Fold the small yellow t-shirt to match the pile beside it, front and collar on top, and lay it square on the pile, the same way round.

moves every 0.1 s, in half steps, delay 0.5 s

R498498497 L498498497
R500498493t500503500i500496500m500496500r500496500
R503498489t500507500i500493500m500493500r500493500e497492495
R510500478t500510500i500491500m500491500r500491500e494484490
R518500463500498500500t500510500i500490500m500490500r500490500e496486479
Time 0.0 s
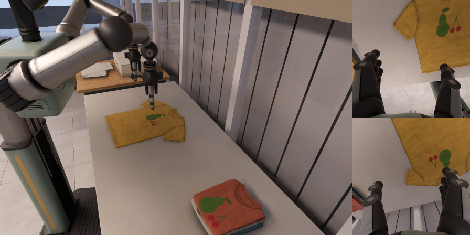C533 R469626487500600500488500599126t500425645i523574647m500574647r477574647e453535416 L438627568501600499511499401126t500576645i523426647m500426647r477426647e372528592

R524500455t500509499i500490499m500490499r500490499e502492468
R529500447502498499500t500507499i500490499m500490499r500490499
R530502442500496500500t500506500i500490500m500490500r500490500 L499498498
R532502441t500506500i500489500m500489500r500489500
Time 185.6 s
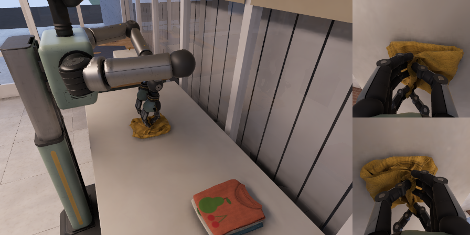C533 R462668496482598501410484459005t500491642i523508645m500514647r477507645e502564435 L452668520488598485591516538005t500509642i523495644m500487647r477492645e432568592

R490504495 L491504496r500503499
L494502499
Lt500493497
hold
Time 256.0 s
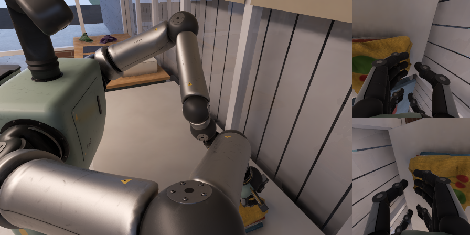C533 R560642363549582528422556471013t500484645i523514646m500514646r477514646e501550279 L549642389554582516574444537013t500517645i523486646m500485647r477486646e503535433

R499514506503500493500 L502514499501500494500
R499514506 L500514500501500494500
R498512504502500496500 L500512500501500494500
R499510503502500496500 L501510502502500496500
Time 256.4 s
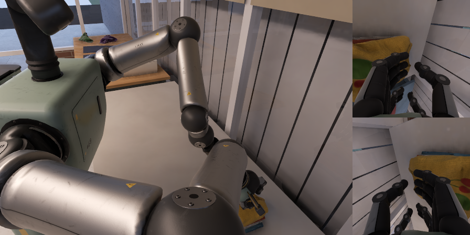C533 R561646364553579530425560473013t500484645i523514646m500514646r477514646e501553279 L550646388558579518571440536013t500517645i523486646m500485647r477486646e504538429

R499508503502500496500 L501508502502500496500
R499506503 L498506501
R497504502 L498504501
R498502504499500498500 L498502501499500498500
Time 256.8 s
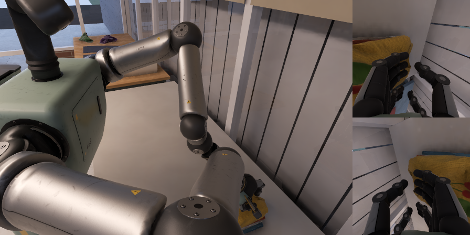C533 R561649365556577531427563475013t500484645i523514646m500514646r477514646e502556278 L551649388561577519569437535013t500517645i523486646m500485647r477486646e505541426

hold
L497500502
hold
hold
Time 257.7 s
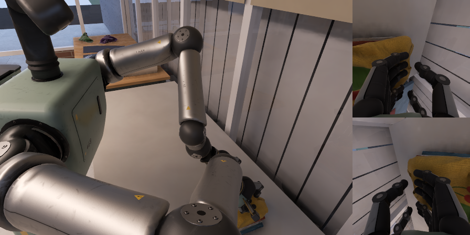C533 R561651365557575532428565475013t500484645i523514646m500514646r477514646e502558278 L551651388563575519567435535013t500517645i523486646m500485647r477486646e505543424

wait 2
L498500501
R498502501 L498504501
R498506501 L498506501
R498508501 L497508502
R497508502 L497508502
R497508502 L497508502
R498506501 L498508501
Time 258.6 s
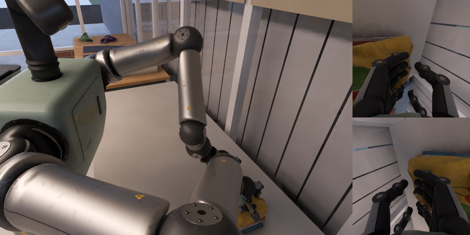C533 R561651365557575532428565475013t500484645i523514646m500514646r477514646e503558278 L551651388563575519567435535013t500517645i523486646m500485647r477486646e506543424

R497506499 L498508501
R497506499502500499500 L498506501502500499500
R498508501 L497506499
R497508502 L497506499
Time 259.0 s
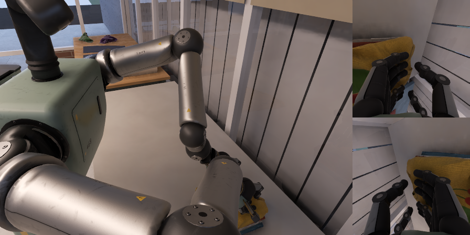C533 R561653365557575532428565475013t500484645i523514646m500514646r477514646e503560279 L551653388563575519567435535013t500517645i523486646m500485647r477486646e506544424

R497508502 L498506501
R498506501 L498506504
R498506501 L497508502
R498506501 L497508502
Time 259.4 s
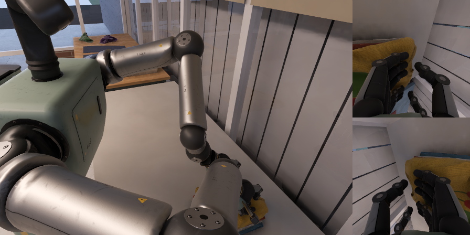C533 R561655365558575532429566476013t500484645i523514646m500514646r477514646e503561278 L551655388563575520567434535013t500517645i523486646m500485647r477486646e506546422

R498506501 L498508501500498500500
R498506501 L498508501
R498508501 L498506501
R498508501 L498506501
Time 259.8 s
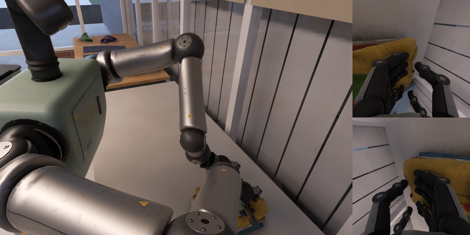C533 R561657365558575532428566476013t500484645i523514646m500514646r477514646e503562278 L551657388563575520567434535013t500517645i523486646m500485647r477486646e507548422

R497508502 L497508502
R497506502 L497508502e501504497
R498506501 L498508501e501504497
R498508501 L498506501e501506497
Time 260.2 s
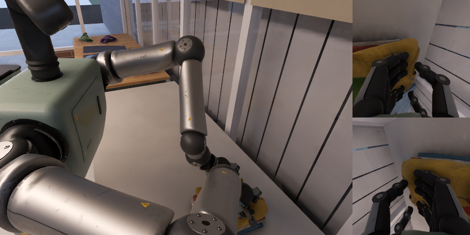C533 R561659365558575532429566476013t500484645i523514646m500514646r477514646e503564279 L551659388563575520567434535013t500517645i523486646m500485647r477486646e507549421

R498508501 L497508502m500500499
R498504501
Ri500501500 L498502501
R498500501m500501500
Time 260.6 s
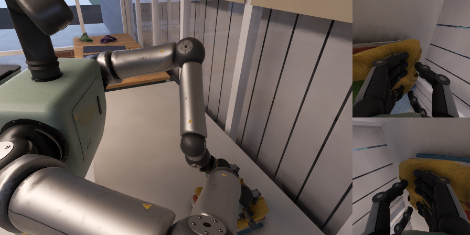C533 R561660365558575532429566476013t500484645i523514646m500514646r477514646e504565279 L551661388563575520567434535013t500517645i523486646m500485647r477486646e507550421

hold
Lm500499501
Ri500501501m500501501
hold
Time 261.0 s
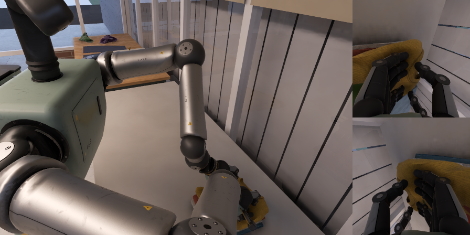C533 R561662365558575532429566476013t500484645i523514646m500514646r477514646e504566279 L551662388563575520567434535012t500517645i523486646m500486646r477486646e507551420

Ri500501501
R498496501 L499496503
R498494501i500501500m500501500 L499494503
R498492501 L497492502
R497490502 L497490502
R497486502e500486504 L498486501
R499484503i500499500m500499500e502484508 L498484501
R499482503i500499500e499488503 L498482501
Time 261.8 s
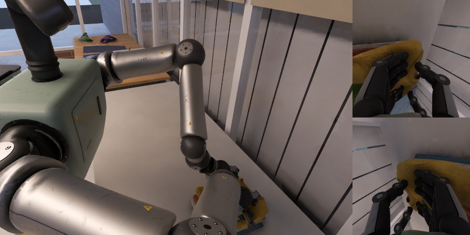C533 R561662365558575532428566476013t500484645i523515647m500515647r477514646e504566279 L551662388563575520567434535013t500517645i523486646m500486647r477486646e507551420

R498480501e500494500 L498480501
R498478501 L498480501498500501500
R498476501498500501500 L497478499
R498476501 L497476502
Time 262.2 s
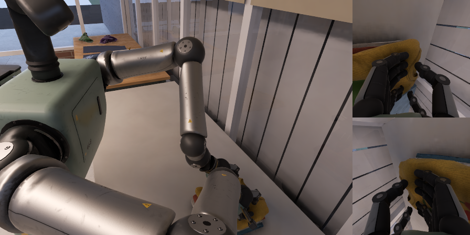C533 R561659365558575532429566476014t500484645i523515647m500515647r477514646e504563279 L551660388563575520567434535013t500517645i523486646m500485647r477486646e507549421

R497474502 L498474501501500502500
R497474502 L498476501
R498476501499500503500 L498476501498500501500
R499476503t500498500i500502500m500502500r500502500 L497476502t500501500i500498500m500498500r500498500
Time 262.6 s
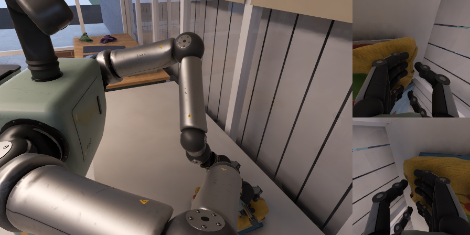C533 R561655365557575532428565475013t500484645i523514647m500514647r477514646e503561279 L551655388563575520567435535013t500517645i523486646m500485647r477486646e506546422

R499476503t500495500i500505500m500506500r500506500 L497476502499500503500t500505500i500495500m500495500r500495500
R497478499499500503500t500492500i500509500m500509500r500509500 L497476502499500503500t500508500i500491500m500492500r500492500
R496478498498500504500t500490500i500511500m500511500r500511500 L497478502498500504500t500511500i500489500m500490500r500489500
R497476499496500505500t500488500i500512500m500511500r500511500 L495478503498502504500t500512500i500488500m500489500r500488500
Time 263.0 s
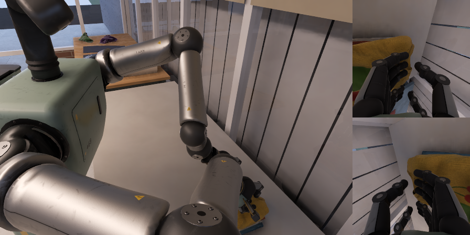C533 R561650365557576532428564475013t500484645i523514647m500514647r477514646e502557278 L551650388562576520568436536013t500517645i523486646m500485647r477486646e505542424

R497476499497500507500t500488500i500512500m500511500r500511500 L495478503499502506500t500512500i500489500m500488500r500488500
R496478498497500507500t500487500i500511500m500512500r500511500 L493478504497500507500t500512500i500489500m500488500r500489500
R497480495497498507500t500488500i500511500m500512500r500512500 L492478502497500507500t500512500i500489500m500488500r500489500e492482517
R495480496497498507500t500487500i500512500m500512500r500512500 L492480502497500507500t500513500i500488500m500488500r500488500
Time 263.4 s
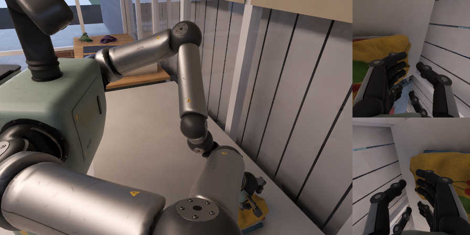C533 R561645365555577531426563475028t500477645i523522647m500522647r477522646e501554278 L551645388560578519569438536027t500523645i523478646m500478647r477478647e504538427

R495478496495500508500t500487500i500512500m500512500r500512500e498478508 L492480502496500509500t500513500i500488500m500488500r500488500
R497478495495500508500t500487500i500512500m500512500r500512500e498474513 L492480502496502509500t500513500i500488500m500488500r500488500
R497480495495500508500t500488500i500512500m500512500r500512500e498482508 L491480505496502509500t500512500i500488500m500489500r500488500
R496480493495500508500t500488500i500511500m500511500r500511500 L490480506496500509500t500512500i500488500m500489500r500488500
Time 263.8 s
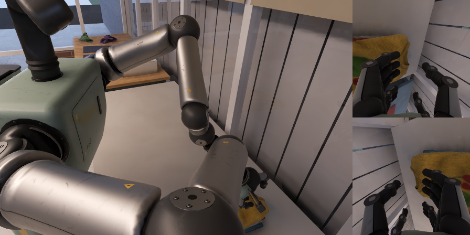C533 R561641364551581530424558473055t500463645i523536647m500536647r477536647e501551278 L550641389557581517572441536055t500537645i523464647m500464647r477464647e503535431

R496480493495498508500t500488500i500511500m500511500r500511500 L490480504496500509500t500512500i500489500m500489500r500489500
R494480494496498509500t500486499i500511499m500511499r500511499 L490480504498500508500t500513500i500489500m500488500r500489500
R494480494496500509500t500488499i500511499m500511499r500511499 L490480504498500508500t500513499i500489499m500488499r500489499
R496482493495500508500t500490500i500512499m500511499r500511500 L490482504496502509500t500510500i500489500m500489500r500489500
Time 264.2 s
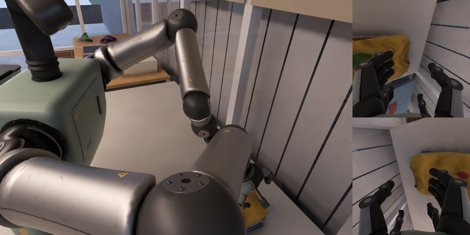C533 R560637363546584527421553471084t500449645i523550647m500551647r477550647e500546280 L548637389551585515576447537083t500551646i523450647m500450647r477450647e501532436

R496482493495500508500t500493501i500509500m500509500 L491482505496500509500t500507500i500491500m500491499r500491500
R495482496494498509500t500495501i500506500m500506500r500506500 L490482506496500509500t500507500i500494500r500494500
R495482496494498509500t500495500 L490482506496500509500t500505499m500498500r500498500
R494482494495500508500 L489484505496500509500
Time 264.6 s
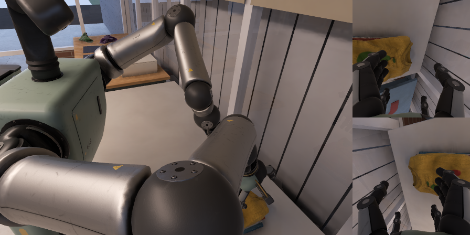C533 R559633361540588525417547469112t500435645i523564647m500564647r477564646e499543280 L547633390545588513580453538112t500565646i523436647m500435647r477436647e499529440

R495482491495500508500 L489484505498502508500
R494482490494500509500 L489482505498502508500
R495484491494500509500 L489482505496500509500
R495484491494500509500 L488484507497500511500
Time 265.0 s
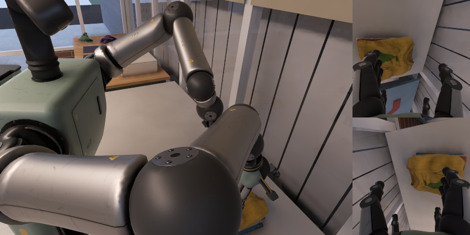C533 R559630359535591521415540466126t500427646i523574646m500574646r477574646e499540282 L545630391539591511583460539126t500574645i523426646m500426646r477426647e498528445

R495484491495498510500 L488484507497500511500
R494484490495498510500 L487484506497500511500
R494484490494500509500 L487484506497500511500
R494484490492500510500 L487484506497500511500
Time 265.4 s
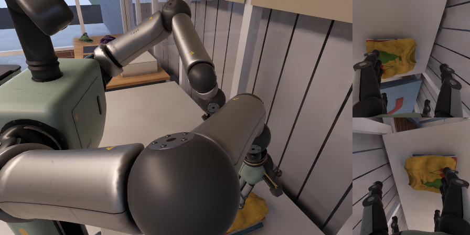C533 R558626357529594518413533464126t500424645i523574646m500574646r477574646e498537284 L543626391533594509586467539126t500575645i523426646m500426647r477426647e497526449

R494486490492500510500 L485486507497500511500
R494486490494500509500 L485486507496500512500
R492486491494500509500 L487486506497500511500
R492488491494500509500 L487488506497500511500
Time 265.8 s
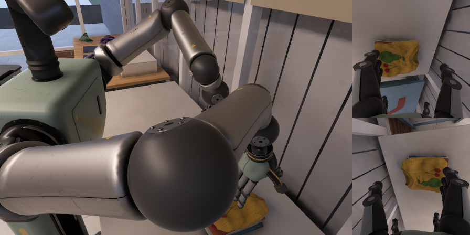C533 R557623355522597514411525462126t500424645i523574646m500574646r477574646e498535287 L540623393524597507588475539126t500575645i523426646m500426647r477426647e495525452

R495490491494500509500 L487490506499502510500
R496490493495500508500 L489490505498500508500
R494492494496500505500 L490492504499500506500
R496492493496500505500 L493494504499500506500
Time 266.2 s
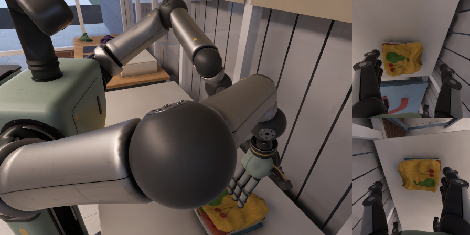C533 R556620352515599509409517461126t500424645i523574646m500574646r477574646e498532290 L538620394516599505590483540126t500575645i523426646m500426647r477426647e494525454

R496494493 L492494502499500506500e498496497
R495496496498500504500
L496496500499500503500
R497496499 L497496502
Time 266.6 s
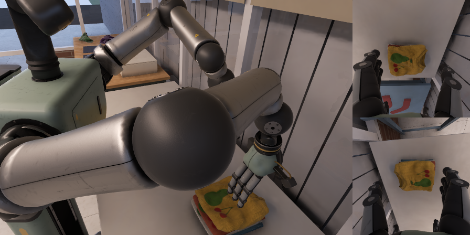C533 R555619351509599505409510461126t500424645i523574646m500574646r477574646e498531293 L535619395510599503591490540126t500575645i523426646m500426647r477426647e494525456

hold
hold
hold
hold
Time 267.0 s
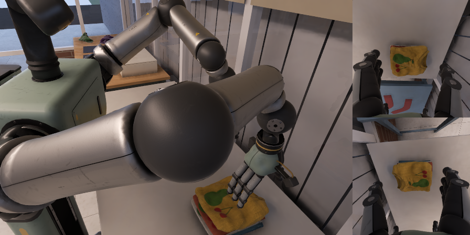C533 R554618350506600503408507461126t500424645i523574646m500574646r477574646e498530295 L535618395506600503591493540126t500575645i523426646m500426647r477426647e493524456

hold
R497500499
hold
hold
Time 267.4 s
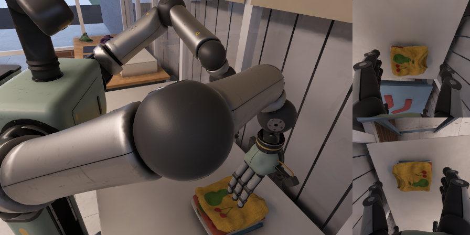C533 R554618350506600503408507461126t500424645i523574646m500574646r477574646e498530295 L535618396506600503592493540126t500575645i523426646m500426647r477426647e493524456

hold
hold
hold
R497498499
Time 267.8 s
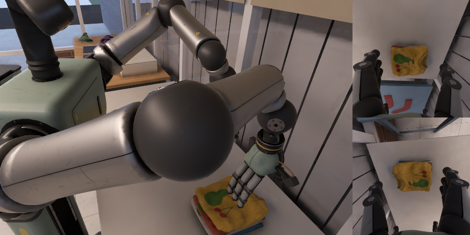C533 R554618349506600503408507461126t500424645i523574646m500574646r477574646e498530295 L535618396506600503592493540126t500575645i523426646m500426647r477426647e493524456

hold
hold
hold
hold
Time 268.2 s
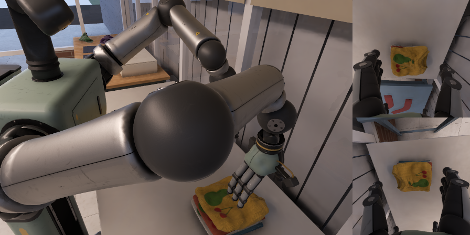C533 R554618349506600503408507461126t500424645i523574646m500574646r477574646e498530295 L535618396506600503592493540126t500575645i523426646m500426647r477426647e493524456

done
